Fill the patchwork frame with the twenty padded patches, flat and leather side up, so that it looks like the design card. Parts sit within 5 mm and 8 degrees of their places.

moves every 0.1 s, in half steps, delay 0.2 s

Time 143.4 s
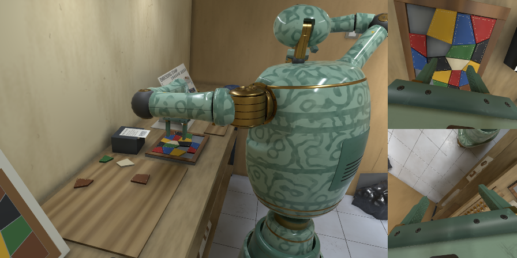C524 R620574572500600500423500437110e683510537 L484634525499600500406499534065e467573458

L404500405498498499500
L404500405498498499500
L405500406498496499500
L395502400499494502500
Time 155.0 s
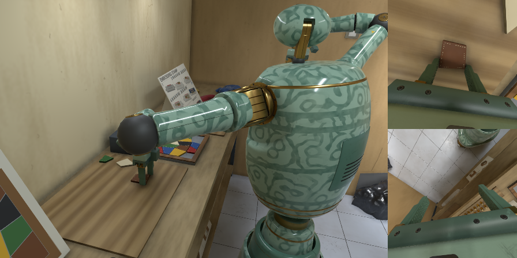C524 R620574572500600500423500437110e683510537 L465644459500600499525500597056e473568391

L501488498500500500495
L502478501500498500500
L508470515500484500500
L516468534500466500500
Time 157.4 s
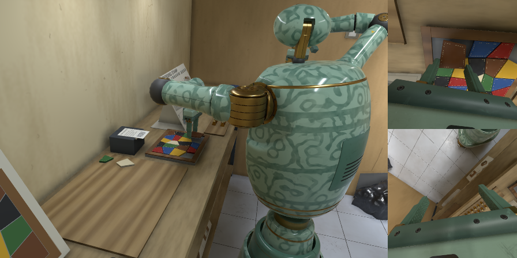C524 R620574572501600500423501437110e683510537 L504638545499600498463498407054e478568479

L500506504502494501500
L500502500500498500500
hold
hold
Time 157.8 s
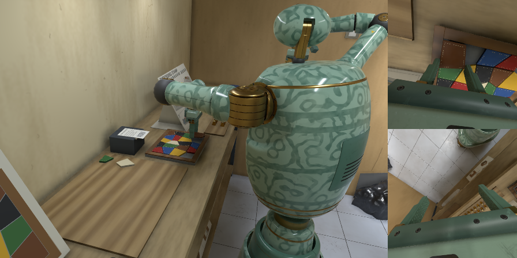C524 R620574572501600500423501437110e683510537 L505640548499600499474499403054e481570483

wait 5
L501502498
L503504499
L503506499
L501508498
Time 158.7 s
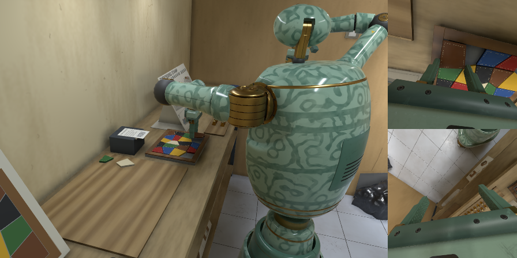C524 R620574572500600500423500437110e683510537 L505640548500600499474499404054e481570483

hold
L501502498502500501510
L500500500502500501508
L500500500500500500500
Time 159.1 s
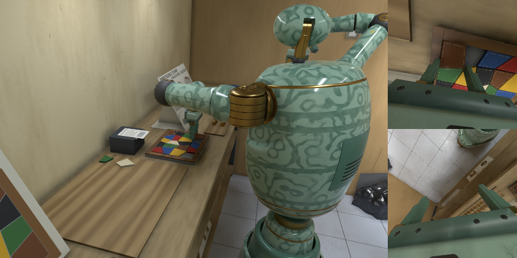C524 R620574572500600500423500437110e683510537 L505642548499600499474499404054e481571483

hold
hold
hold
L501490498
L500478496
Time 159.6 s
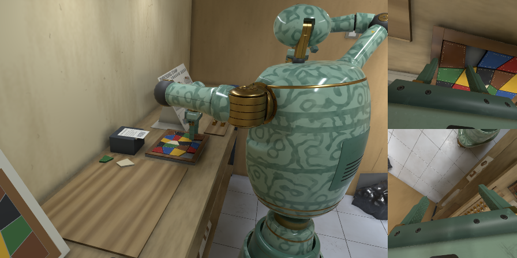C524 R620574572500600500423500437110e683510537 L505642548499600499474499404062e481571483

L489470483500504500500
L478470465500508500500
L462474441500514500500
L449478422500516500500
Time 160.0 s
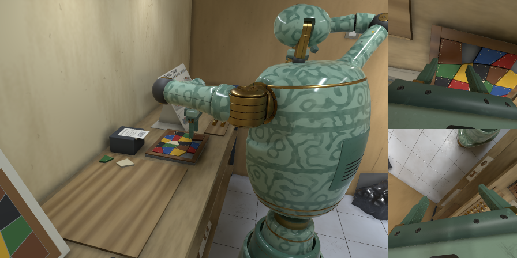C524 R620574572500600500423500437110e683510537 L504638546499600500472499404062e479569482

L436484409500520500500
L427492404498522499497
L419498402498522499500
L412500402498522499500
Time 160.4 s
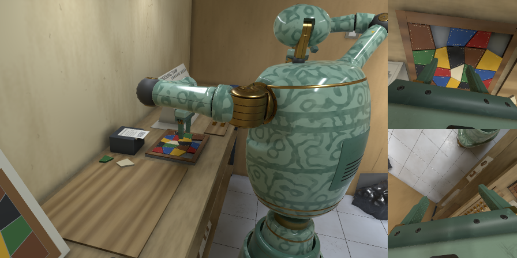C524 R620574572500600500423500437110e683510537 L493634529499600501460500408061e469565466

L404500403497522501500
L398500407497522501500
L390500409497522501500
L385502411499522502500
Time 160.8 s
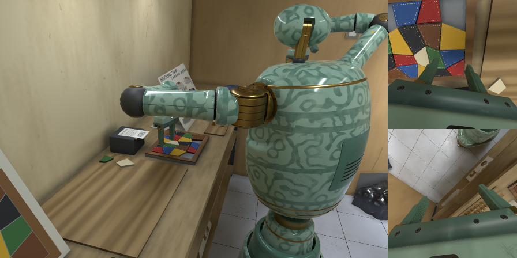C524 R620574572500600500423500437110e683510537 L475634510500600500446500416059e462566443

L388506417499522502500
L397510429500518500500
L417516444498514499500
L438518460499510502500
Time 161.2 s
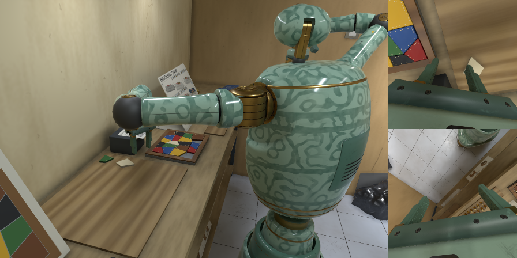C524 R620574572500600500423500437110e683510537 L452634492500600500433500426059e462568423

L461514475499506502500
L480510487499504502500
L491504495
hold
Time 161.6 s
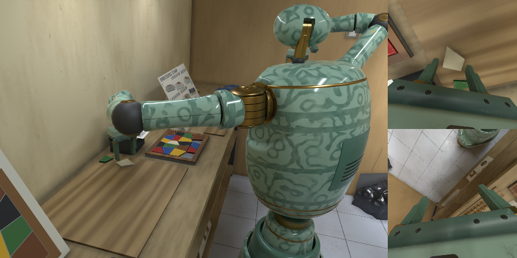C524 R620574572500600500423500437110e683510537 L440638484500600500428500430059e463569418

hold
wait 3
L502500501
hold
hold
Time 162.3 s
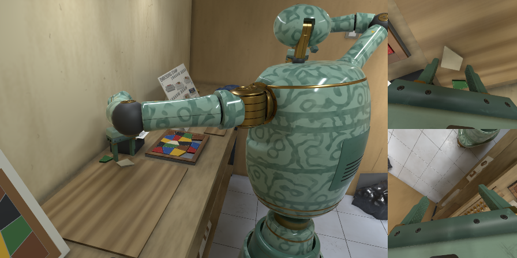C524 R620574572500600500423500437110e683510537 L439638484500600499428499431059e463569418

hold
L500510500
L501522498
L501528498
L500524500
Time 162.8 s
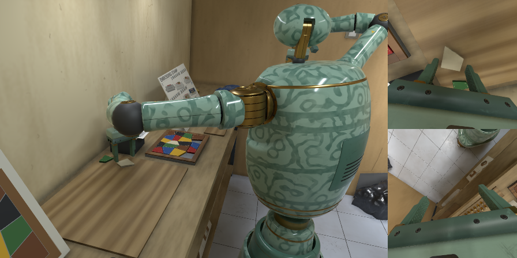C524 R620574572500600500423500437110e683510537 L440640484500600499428499431059e463570418

L500514500
L503506499500500500495
hold
hold
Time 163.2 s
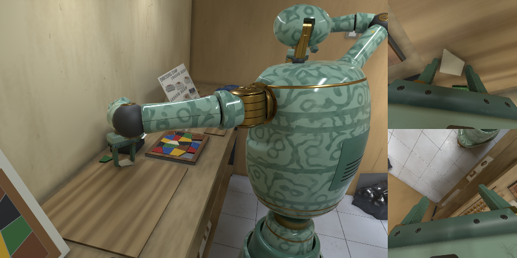C524 R620574572500600500423500437110e683510537 L440644484500600499428499431059e463572419

L500500500500500500495
hold
L500498500500500500495
hold
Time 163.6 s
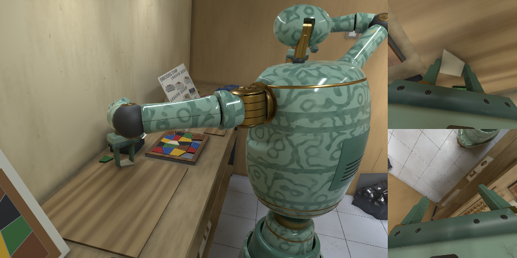C524 R620574572500600500423500437110e683510537 L440644484500600499428499431050e463572419

hold
hold
L500488500500500500495
L503478499500502500500
L512468502500514500500
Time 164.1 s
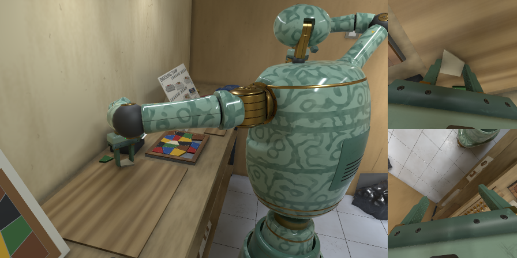C524 R620574572500600500423500437110e683510537 L440644484500600499428499431047e463572419

L526466507500532500500
L544468515500554500500
L560474519500572500500
L568484521500584500500
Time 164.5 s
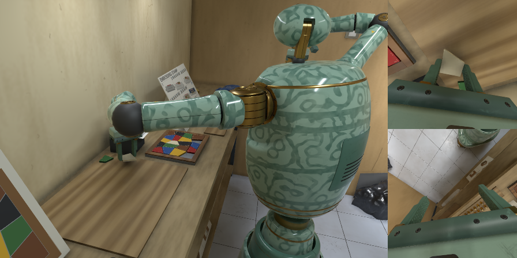C524 R620574572500600500423500437110e683510537 L443637485500600500418499443047e463570418

L574492524498592499500
L578498524498594499500
L577498526499592497500
L577498526501592498500e497504526
